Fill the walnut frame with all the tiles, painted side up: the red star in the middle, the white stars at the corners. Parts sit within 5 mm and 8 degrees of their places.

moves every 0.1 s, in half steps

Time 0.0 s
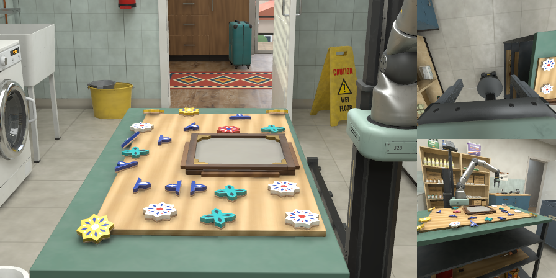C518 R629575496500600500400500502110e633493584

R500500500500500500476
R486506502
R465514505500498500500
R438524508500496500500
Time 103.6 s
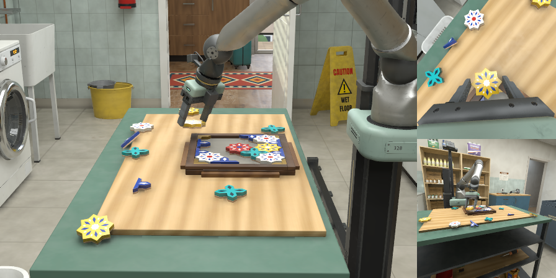C518 R490616636469591526575506566072e576512589

R539500409506498499500
R539502411508498499500
R536506418508498499500
R530508431506498499500
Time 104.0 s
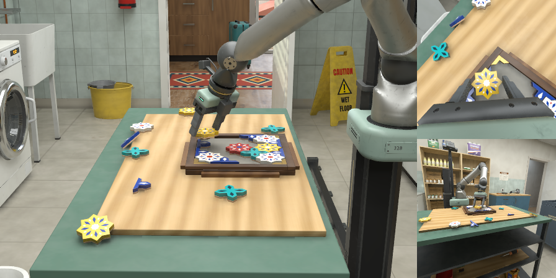C518 R498616616469590531574502568072e589515573

R521514452506498499500
R513518467506498501500
R506514483
R503508494
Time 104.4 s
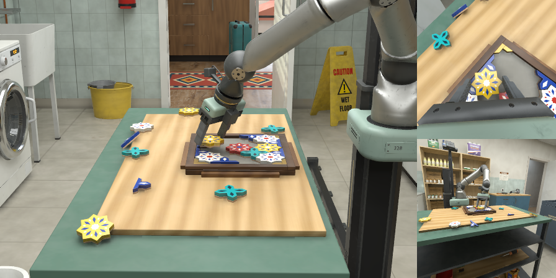C518 R502620608468588534573500569072e593519566

R500504500
hold
R500500500
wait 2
R500504500
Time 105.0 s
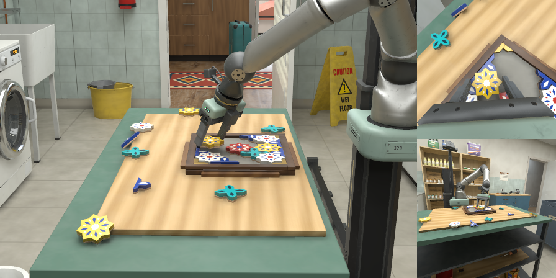C518 R502620608468589534573500569072e593519566

R500506500
R500508500
R500506500
R500506500
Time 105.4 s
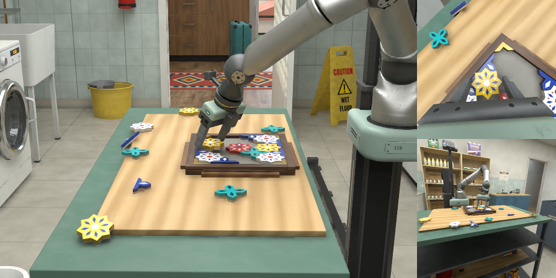C518 R502622608468589534573500569072e592520566

R500506498
hold
R500502500500500500510
R500502500500500500509
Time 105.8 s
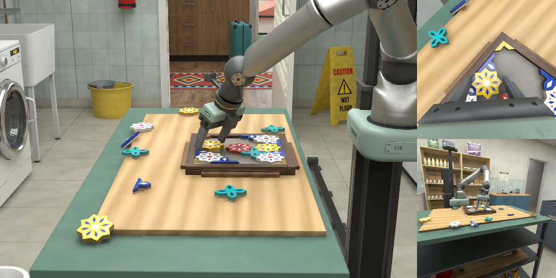C518 R502623608468589534573500569074e592520566

hold
hold
hold
hold
R499492504500500498500
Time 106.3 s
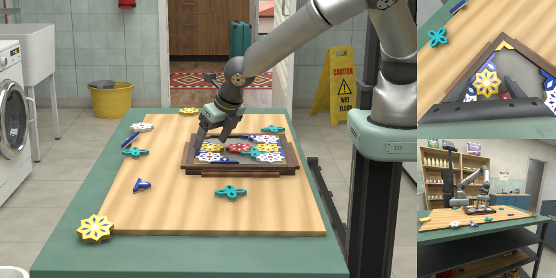C518 R502623608468589534573500569081e592520566

R499488510498498498500
R496488532497496494500
R492490557495492489505
R486492583493490489500
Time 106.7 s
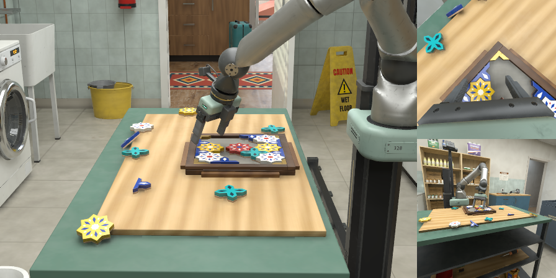C518 R501621615472591531570498571086e588515573

R484496599493490489500
R483498607493490489500
R483498607493490489500
R485498607493490489500
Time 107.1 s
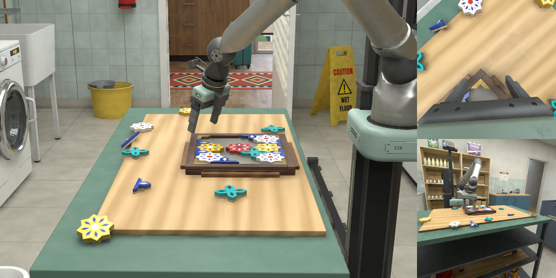C518 R496620641478595524563495577086e575510593

R483500607491490489500
R485500609491490489500e454506584
R485500609493490489500
R483500607493488489500
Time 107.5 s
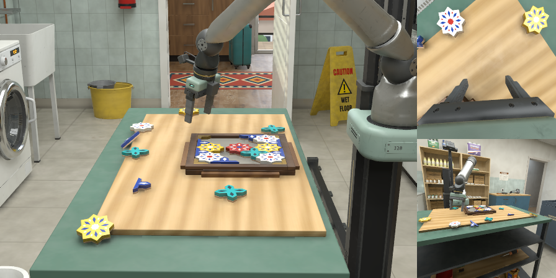C518 R493620665485597517556495582086e565511612

R483500607491488491500
R485500607491490491500
R483500607493490491500
R483502607493490491500
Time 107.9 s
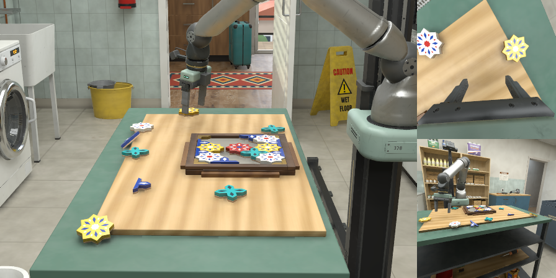C518 R489620689492599510549496587086e556517631

R483502605491490491500
R485506595491490493500
R487510581491490493500
R492518557493490493500
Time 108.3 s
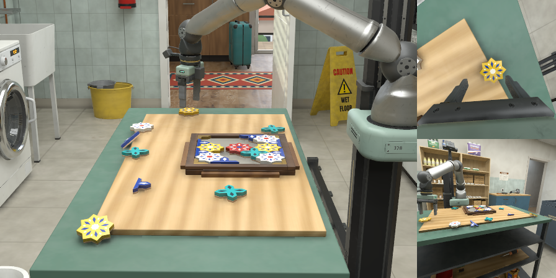C518 R485621709498600502542499591086e551528650

R495524538495492495500
R496520518496496497500
R499512508498498498500
R500504502
